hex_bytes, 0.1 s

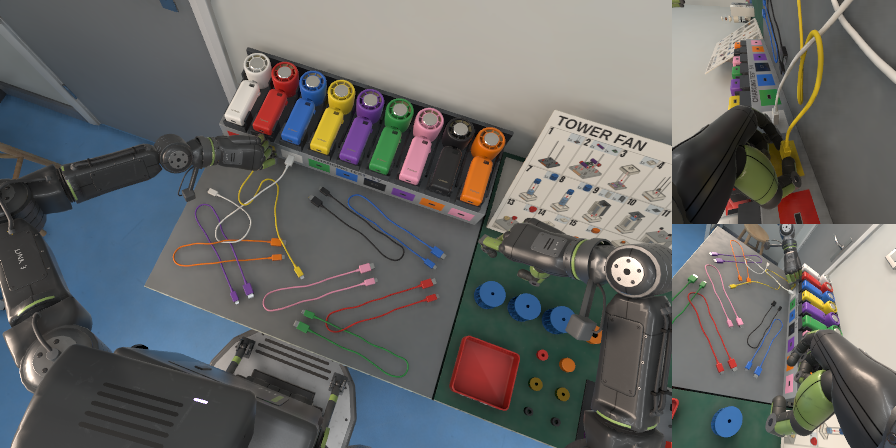R 294 730 170, 0 100 1, -80 -1 60, 26, tips 16 19 106, 16 75 108, 6 44 74, -10 40 66, -21 39 60. L -162 919 494, 35 65 68, -92 8 39, 4, tips 22 -34 106, 18 -62 108, 6 -45 62, -10 -43 56, -22 -42 50. Base. Camera 951, 1 95 32, 100 -1 0

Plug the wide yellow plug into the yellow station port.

7FC803801800800800BA8800800800800800800800800800800800800800800800800800800800800800FA280184D81B7EC7B481A800800800800800800800800800800800800
